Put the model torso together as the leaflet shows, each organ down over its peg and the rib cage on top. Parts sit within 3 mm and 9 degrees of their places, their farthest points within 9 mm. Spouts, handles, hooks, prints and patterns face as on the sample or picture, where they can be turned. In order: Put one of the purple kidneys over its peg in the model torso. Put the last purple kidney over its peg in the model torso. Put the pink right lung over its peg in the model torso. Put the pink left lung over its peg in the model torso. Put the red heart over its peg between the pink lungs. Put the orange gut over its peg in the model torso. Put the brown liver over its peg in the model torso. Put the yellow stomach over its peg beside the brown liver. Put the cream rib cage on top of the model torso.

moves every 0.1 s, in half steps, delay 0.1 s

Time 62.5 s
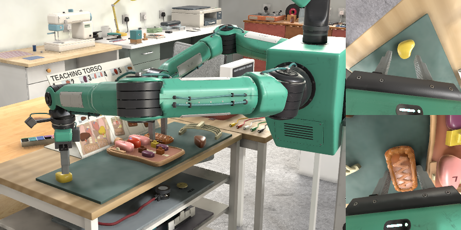C517 R486655688500600500442500419058e553574747 L422647599499600500484500599051e483575530

R501496501
R503478500
R503456494500494500500
R505440476500476500500
R507436458500456500500
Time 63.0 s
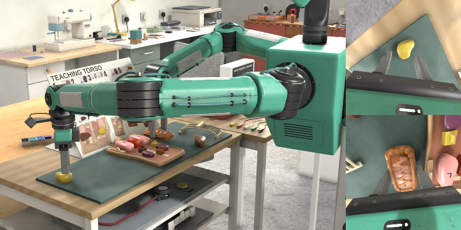C517 R486649688501600500445501417058e553571747 L422647600499600500484500599051e483575530

R507454444500442500500
R509478437500434500500e477492464
R509492437500432500500
R507494435499432501500
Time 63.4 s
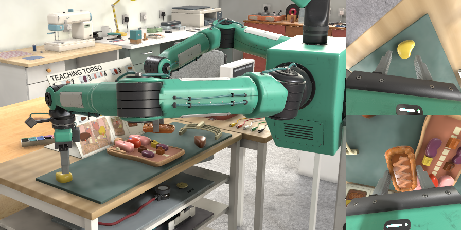C517 R487641675501600501486501401058e550567742 L422647599499600500484500599051e483575530

R509494434499432501500
R510494435500432500500
R509494437500432500500
R507496435499434501500
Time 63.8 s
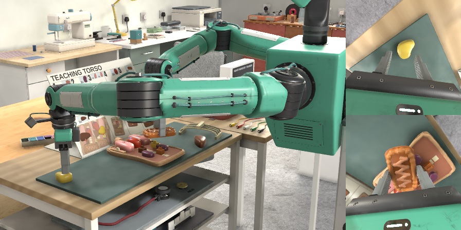C517 R488640661501600501536501407058e545568734 L422647600499600500484500599051e483575530

R507498438499436501500
R508502442500440500500
R508510456500454500500
R505516473500470500500
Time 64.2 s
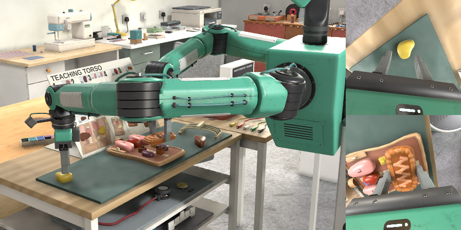C517 R489641648500600501574501432058e540570725 L422647600499600500484500599051e483575530

R503512489500484500500
hold
hold
hold
R504502502
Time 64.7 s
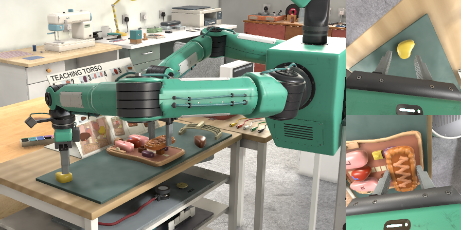C517 R489643645500600501580501440058e538572722 L422647600499600500484500599051e483575530

R504508502
R503512500501500499500
R503510500501500499490
R503510500
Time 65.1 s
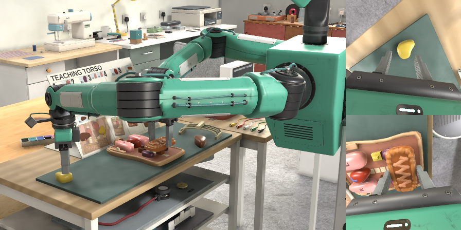C517 R489645645501600502580500440058e538573722 L422647600499600500484500599051e483575530

R503510500
R504512502
R504512502
hold
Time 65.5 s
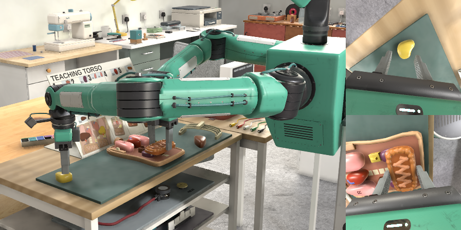C517 R489647645501600502580500440057e538574721 L422647600499600500484500599051e483575530

hold
R504506502
R504500502500500500510
R504500502500500500508
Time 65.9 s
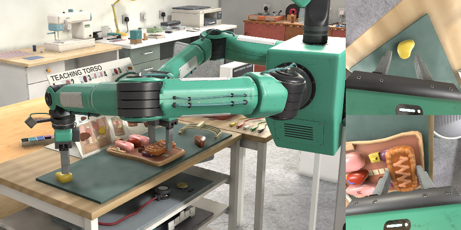C517 R489647645501600501580500440057e538575722 L422647600499600500484500599051e483575530

hold
hold
R501494501
R504476504500502500500
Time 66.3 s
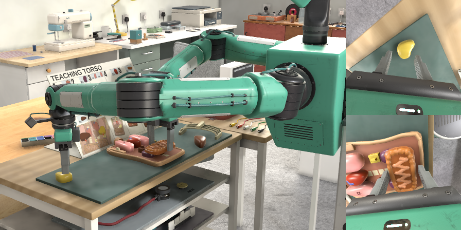C517 R490647645501600501580500440065e538575722 L422647600499600500484500599051e483575530

R512458510500508500507
R535458533500522500500
R558468558500538500514e534466564
R573482574500548500500
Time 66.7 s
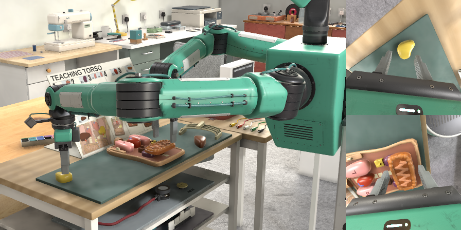C517 R494640650501600501573500431065e540571726 L422647599499600500484500599051e483575530

R579492577500552500520
R577498575500552500500
R577502575500552500506
R572512570500548500500
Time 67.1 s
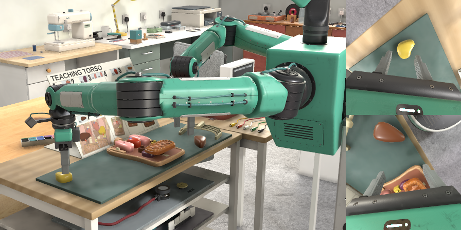C517 R510639666500600501542501409091e551565743 L422647600499600500484500599051e483575530

R562522562500542500500
R543532542501528499500
R524534522501516499500
R511522506
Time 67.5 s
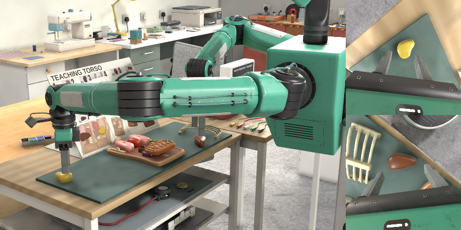C517 R522644677500600501517501401091e562566756 L422646600499600500484500599051e483575530

hold
hold
hold
R500512503
R500526503499500501500
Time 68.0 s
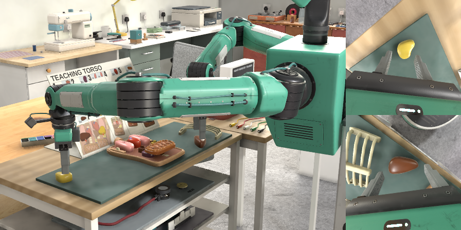C517 R522646677501600501515501401091e562567756 L422647600499600500484500599051e483575530

R501534501
R501530501
R503520500e496510498
R503510500500500500482e496500496
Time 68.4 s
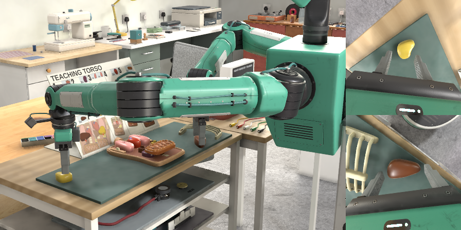C517 R522653677500600501515501401091e562571756 L422647600499600500484500599051e483575530

Re497502497
hold
R501500501500500500496
hold
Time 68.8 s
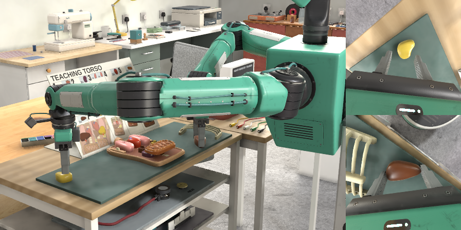C517 R522654677500600501515501401076e561572756 L422647600499600500484500599051e483575530

hold
R501494501
R500476500500498500500
R499454499500494500500
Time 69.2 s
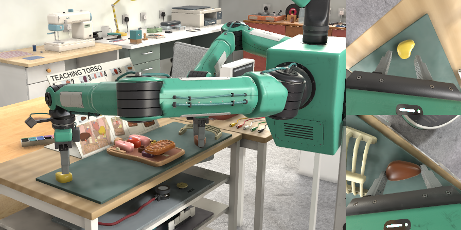C517 R522654677501600501515500401075e561572756 L422647600499600500484500599051e483575530

R489434491499476501500
R479430484499458501500
R468450478500444500500
R461476474500434500500e471496467
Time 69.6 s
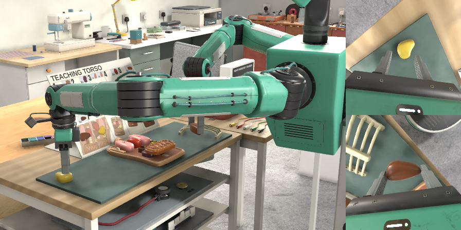C517 R518641675500600500537500407075e561566755 L422647600499600500484500599051e483575530

R458492474500430500500e471504470
R458496474499430501500e471512470
R461498474499428501500e472518471
R461498474500428503500e472516468
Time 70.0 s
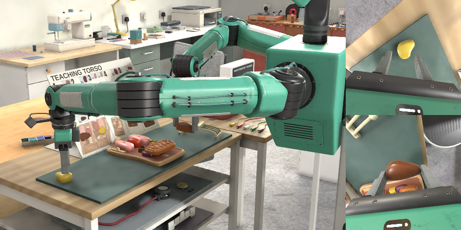C517 R509639669501600500578500437075e555566749 L422647600499600500484500599051e483575530

R460498472500430503500e471514464
R458498474499430501500e474514467
R460498475500428500500
R461498474501428501500
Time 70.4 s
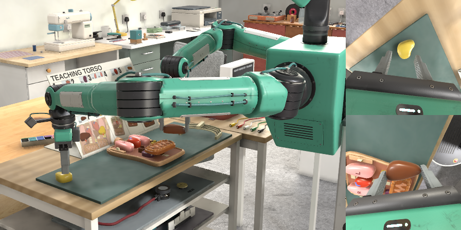C517 R501639664500600500598500479075e549569742 L422647600499600500484500599051e483575530

R460498472500430503500
R460496472499430501500
R461496474500428500500
R461498474501428501500
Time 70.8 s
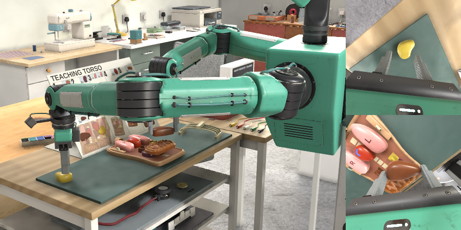C517 R490639658500600500593500537075e544572734 L422647600499600500484500599051e483575530

R460498475500430503500
R458498474499430501500
R461500474500432500500
R465504475501436501500
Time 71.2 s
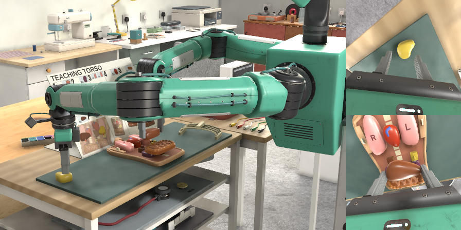C517 R481639652500600500561500579075e540574725 L422647600499600500484500599051e483575530

R475512482500450503500
R483516488500468503500
R493512496500484500500
R500504500500494500500
